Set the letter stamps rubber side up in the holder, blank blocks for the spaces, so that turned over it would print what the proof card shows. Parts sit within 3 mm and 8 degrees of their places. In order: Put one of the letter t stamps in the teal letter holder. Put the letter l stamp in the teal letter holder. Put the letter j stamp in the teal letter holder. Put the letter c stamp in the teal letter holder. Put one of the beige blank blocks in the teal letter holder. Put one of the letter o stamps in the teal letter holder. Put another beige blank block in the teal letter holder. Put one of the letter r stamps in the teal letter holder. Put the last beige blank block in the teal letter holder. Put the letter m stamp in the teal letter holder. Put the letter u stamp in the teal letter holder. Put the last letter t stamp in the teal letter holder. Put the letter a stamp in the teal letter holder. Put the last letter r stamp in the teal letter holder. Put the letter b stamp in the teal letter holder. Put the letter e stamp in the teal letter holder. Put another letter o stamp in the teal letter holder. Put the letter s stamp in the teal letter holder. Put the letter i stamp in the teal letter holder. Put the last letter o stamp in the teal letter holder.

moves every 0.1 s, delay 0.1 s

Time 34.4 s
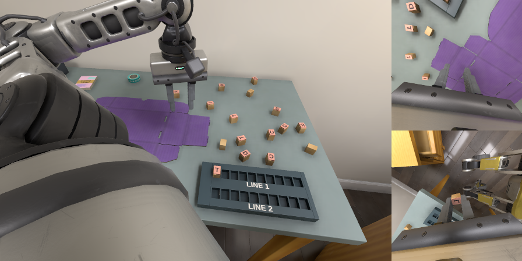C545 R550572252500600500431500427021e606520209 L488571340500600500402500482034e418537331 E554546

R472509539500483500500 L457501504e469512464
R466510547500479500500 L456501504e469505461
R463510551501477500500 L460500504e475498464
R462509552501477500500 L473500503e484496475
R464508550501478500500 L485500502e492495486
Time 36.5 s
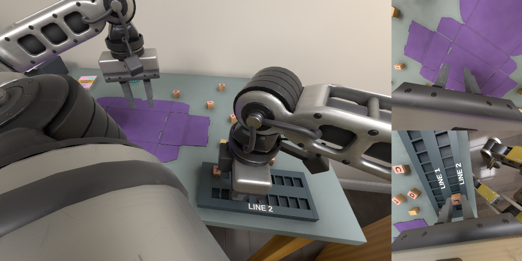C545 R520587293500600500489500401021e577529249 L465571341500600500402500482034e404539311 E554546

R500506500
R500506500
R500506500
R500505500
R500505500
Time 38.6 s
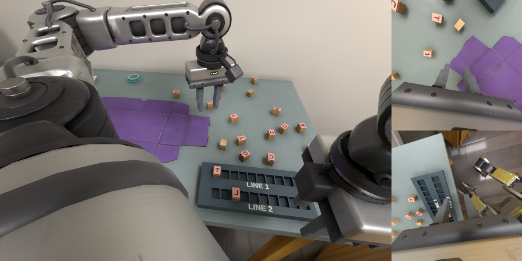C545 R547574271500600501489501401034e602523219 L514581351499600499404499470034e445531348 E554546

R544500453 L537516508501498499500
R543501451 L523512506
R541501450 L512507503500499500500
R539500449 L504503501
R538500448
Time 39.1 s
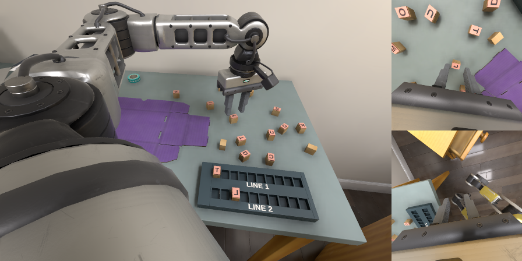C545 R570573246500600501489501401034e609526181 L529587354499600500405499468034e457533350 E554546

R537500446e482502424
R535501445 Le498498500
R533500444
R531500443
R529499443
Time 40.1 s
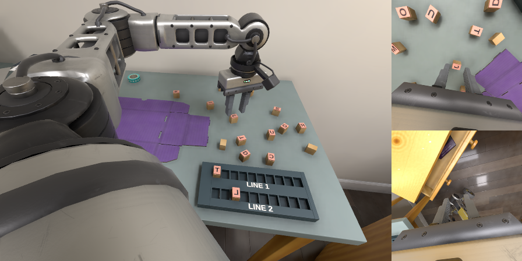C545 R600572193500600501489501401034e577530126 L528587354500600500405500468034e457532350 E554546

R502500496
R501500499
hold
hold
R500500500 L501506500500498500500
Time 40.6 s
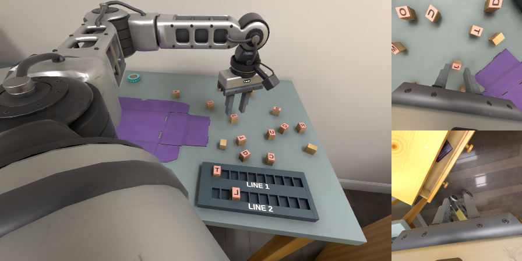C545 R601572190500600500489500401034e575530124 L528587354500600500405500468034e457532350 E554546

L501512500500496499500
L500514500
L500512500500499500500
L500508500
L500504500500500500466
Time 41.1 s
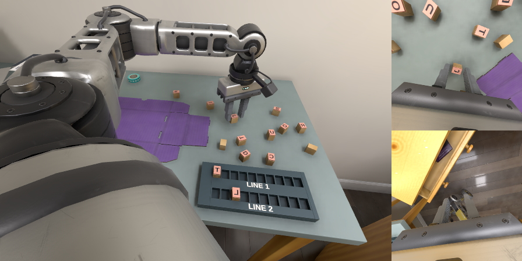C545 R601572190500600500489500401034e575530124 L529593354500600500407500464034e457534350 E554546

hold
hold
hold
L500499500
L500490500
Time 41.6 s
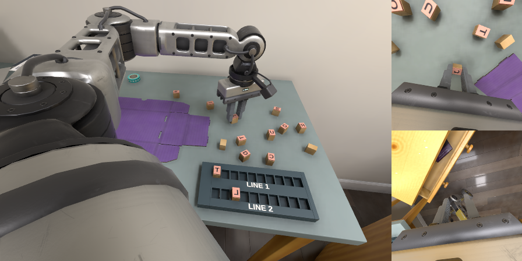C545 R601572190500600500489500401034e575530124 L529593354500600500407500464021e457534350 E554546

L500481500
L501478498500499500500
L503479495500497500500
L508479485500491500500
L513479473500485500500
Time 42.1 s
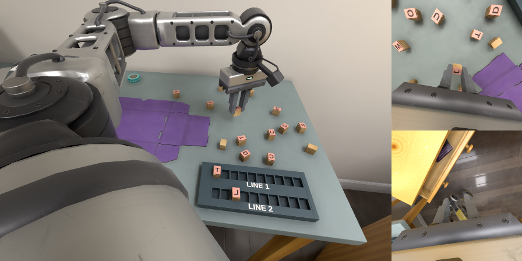C545 R601572190500600500489500401034e575530124 L529584353500600500408500461021e457532350 E554546

L521481459500477500500
L526486449500471501500e535492502
L529493442500467501500e544491500
L530498440500465500500
L530502440500465500500
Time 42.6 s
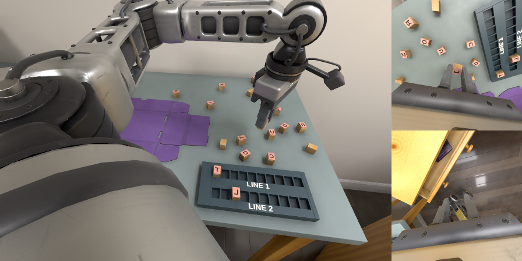C545 R601571190500600500489500401034e575530125 L544576325499600501442500419021e477527351 E554546

L529505442499466499500
L524512450499470499500
L519516461500476500500
L513515475500484500500
L507510487500492499500
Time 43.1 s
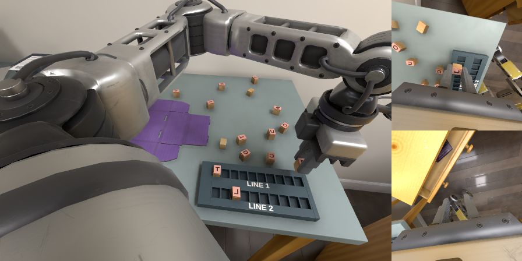C545 R601571190500600500489500401034e575530125 L555581302499600501484500401021e497528346 E554546

L502505495499497499500
hold
hold
hold
L500501501
L501503502
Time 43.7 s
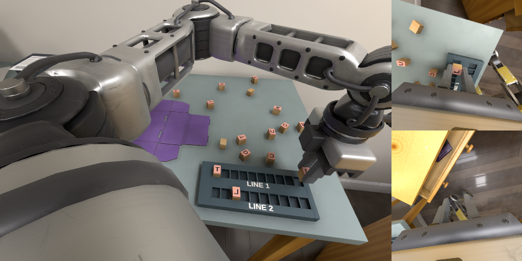C545 R601571190500600500489500401034e575530125 L556583300500600500488500401021e500530345 E554546

L501505502500501500500
L500506501
L500506500
L500506500
L500505500
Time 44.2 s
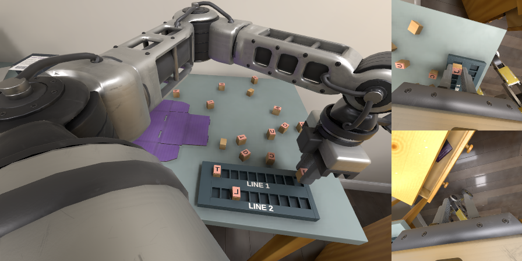C545 R601571190500600500489500401034e575530125 L556586301500600500488500401021e500531345 E554546

L500505500
L500506500
L500506500
L500506500
L500506500
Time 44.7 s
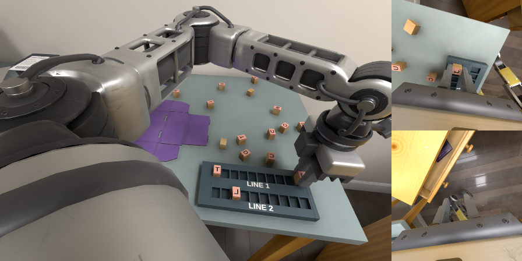C545 R601571190500600500489500401034e575530125 L557588301500600500487500401021e500533345 E554546

L500506500
hold
hold
L500500500500500500513
hold
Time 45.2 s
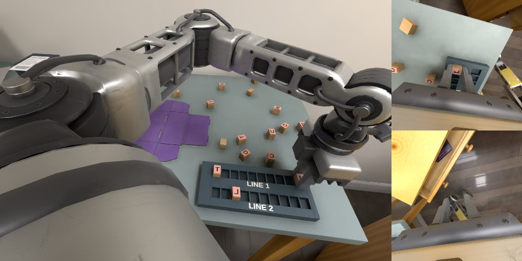C545 R601571190500600500489500401034e575530125 L556590301500600500488500401021e500534345 E554546

hold
hold
hold
L500497500
L500492501
L499487503
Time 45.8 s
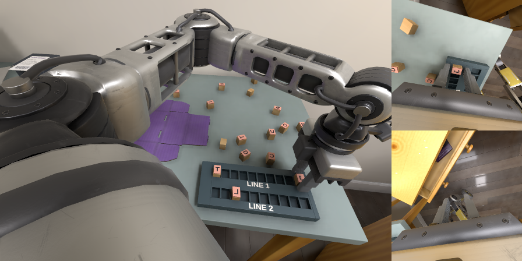C545 R601571190500600500489500401034e575530125 L556589301500600500488500401034e500533345 E554546

L496485506500501500500
L491488514500503500500
L485491524500505500500
L481498530500506501500
L480505530500506501500
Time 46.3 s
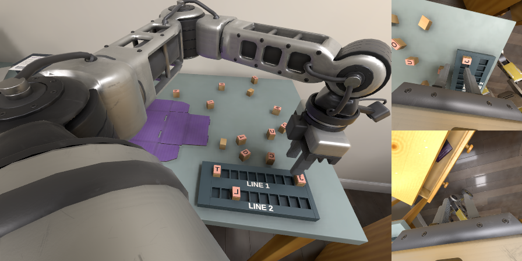C545 R601571190500600500489500401034e575530125 L551584310500600500481500402034e490531349 E554546

L484508524500504500500
L491507514501502500500
L496505506
L499503502500501500500
hold
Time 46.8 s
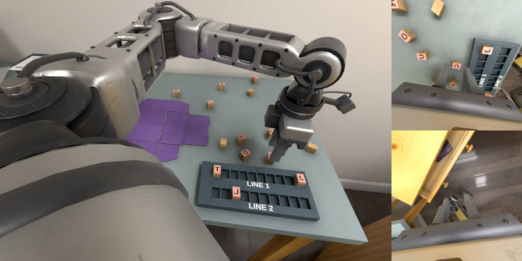C545 R601571190500600500489500401034e575530125 L546587317500600500477500403034e482532351 E554546

hold
L501500499500499500500
L501506500500496500500
L501512500500494500500e503501499
L501514500500495500500
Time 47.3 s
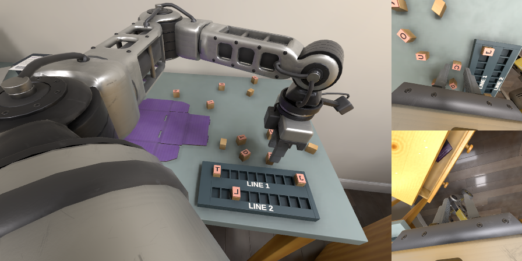C545 R601571190500600500489500401034e575530125 L546589317500600500481500402034e482533350 E554546

L501511500
L500508500
L500504500500500500466
hold
hold
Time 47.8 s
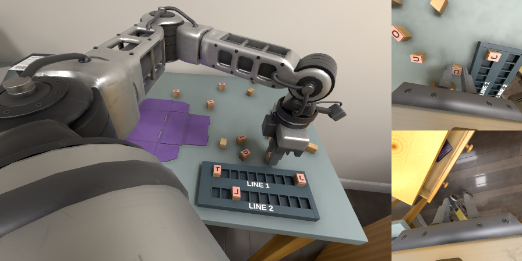C545 R601571190500600500489500401034e575530125 L546593317500600500483500401021e483534350 E554546

hold
L500499500
L500492500
L500483500
L500477500
L499477499
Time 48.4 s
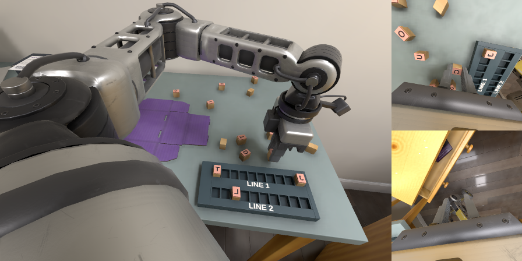C545 R601571190500600500489500401034e575530125 L546587317500600500483500401021e482531350 E554546

L496481495
L492485488
L486489478500498500500
L480492468
L476497462500498501500
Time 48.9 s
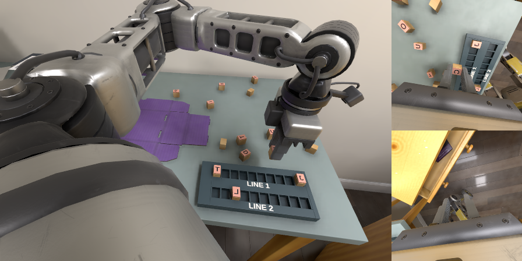C545 R601571190500600500489500401034e575530125 L541579308500600500485500401021e482528350 E554546

L475502460500498501500
L478507465500498500500
L483510474499498500500
L490509484
L496505493
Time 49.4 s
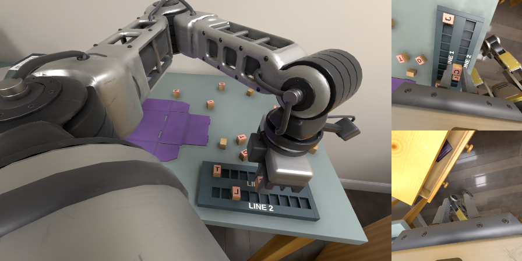C545 R601571190500600500489500401034e575530125 L531582292500600500488500401021e487530349 E554546

L499502498
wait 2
L500500500
hold
L500502500500501500500
L500505500500502500500
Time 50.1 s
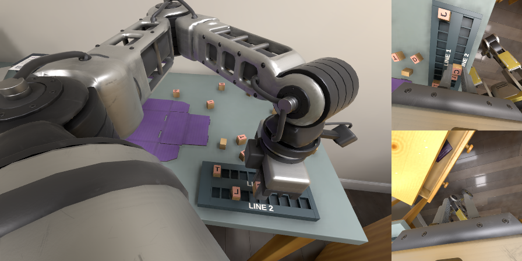C545 R601571190500600500489500401034e575530125 L530583292500600500488500401021e487530349 E554546

L500506500500502500500
L500506500
L500505500e501498500
L500505500
L500505500
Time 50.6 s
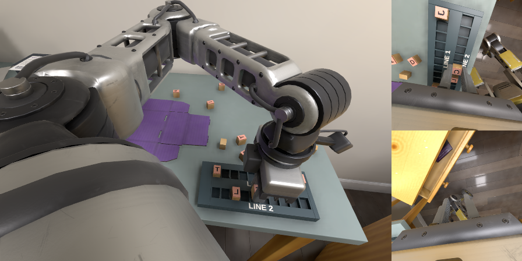C545 R601571190500600500489500401034e575530125 L531586292500600500486500401021e487531349 E554546

L500507500
L500506500
L500506500
L500506500
L500505500
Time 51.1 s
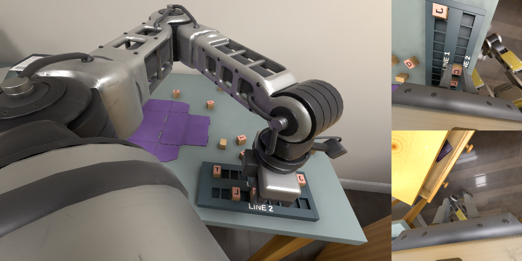C545 R601571190500600500489500401034e575530125 L530589292500600500486500401021e487533349 E554546

L500504500
hold
hold
L500500500500500500513
hold
hold
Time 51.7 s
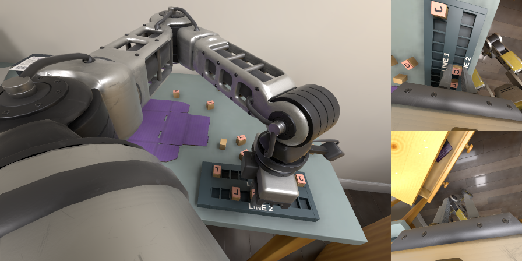C545 R601571190500600500489500401034e575530124 L530591291500600500486500401034e487534349 E554546

hold
L500499500
L500493500
L500487502
L498484507
L495484515500501500500
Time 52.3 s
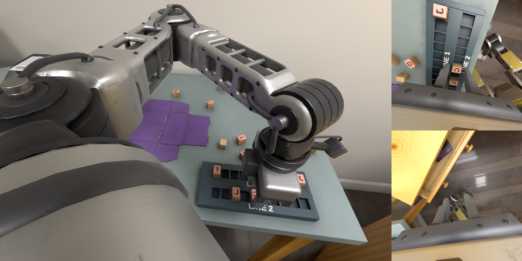C545 R601571190500600500489500401034e575530125 L530588292500600500486500401034e487532349 E554546

L490486529500502500500
L486489543500502500500
L483495554500503500500
L481501558501504500500
L483509553501503500500
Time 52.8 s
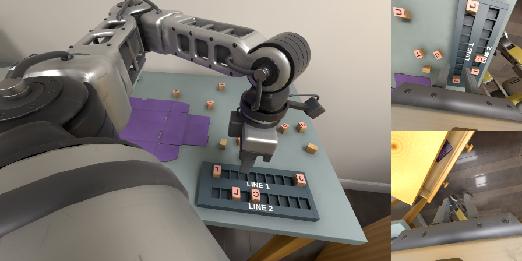C545 R601571190500600500489500401034e575530124 L524582313500600500482500402034e459530351 E554546

L486514543500503501500
L491513528
L495508514501501500500
L499504505
hold
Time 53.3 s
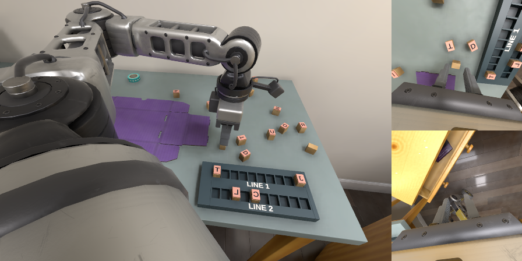C545 R601571190500600500489500401034e575530124 L518587329500600500479500402034e449532349 E554546

L500500500
hold
hold
hold
L500506500500498500500
L500512500500497500500
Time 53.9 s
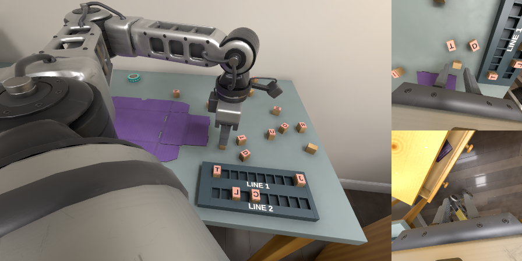C545 R601571190500600500489500401034e575530125 L518588329500600501479501402034e449532349 E554546

L500514500e502501500
L501513500500499500500e501498501
L501508500e501501500
L500503500500500500466e501501500
L500501500
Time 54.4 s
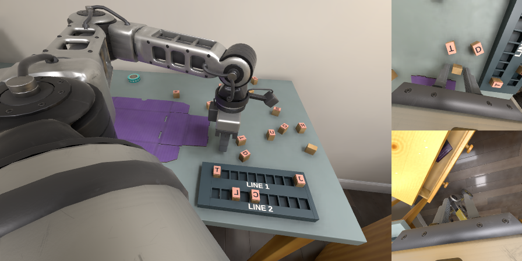C545 R601572190500600500489500401034e575530124 L518594329500600500481500402021e449533349 E554546

hold
hold
L499499500
L499490500
L500481500
L502478498
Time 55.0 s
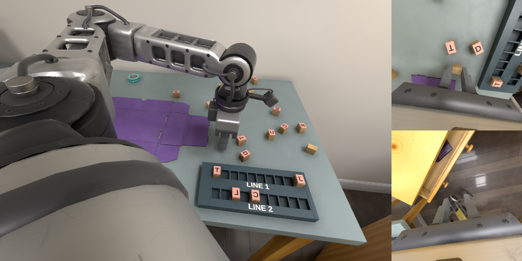C545 R601572190500600500489500401034e575530124 L518591329500600500481500402021e449532349 E554546

L504480495
L510482485500499500500
L518483475500498500500
L526487464500497500500
L531494457499496500500e556495504
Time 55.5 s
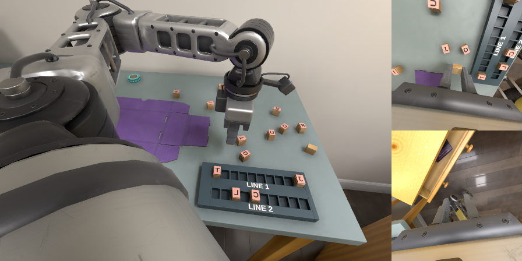C545 R601572190500600500489500401034e575530124 L524581321500600501483501401021e461530351 E554546

L530503457499497500500e556496500
L525509464500497500500
L516510476
L508507487
L503504495
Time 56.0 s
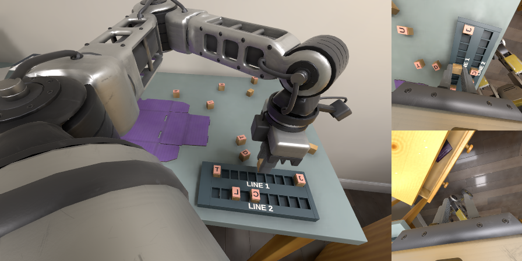C545 R601571190500600500489500401034e575530125 L536583303499600501488500401021e483529350 E554546

hold
hold
hold
L500501501
L500503501
L500505500
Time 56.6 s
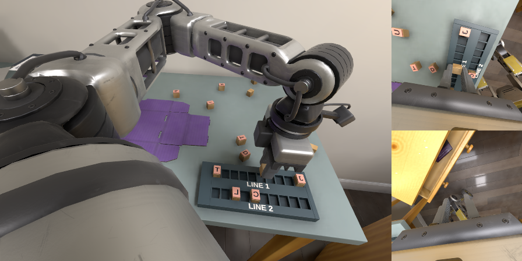C545 R601571190500600500489500401034e575530124 L537584303500600500488500401021e483530350 E554546

L500506500
L500506500
L500506500
L500506500
L500506500
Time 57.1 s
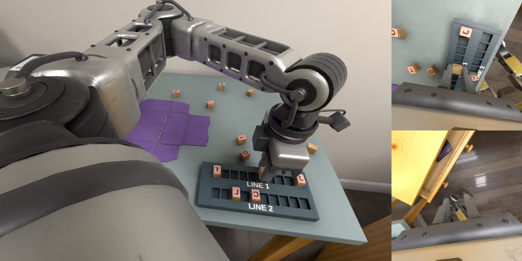C545 R601571190500600500489500401034e575530124 L537587303500600500488500401021e483531350 E554546

L500506500
L500506500
L500506500
L500506500
L500505500
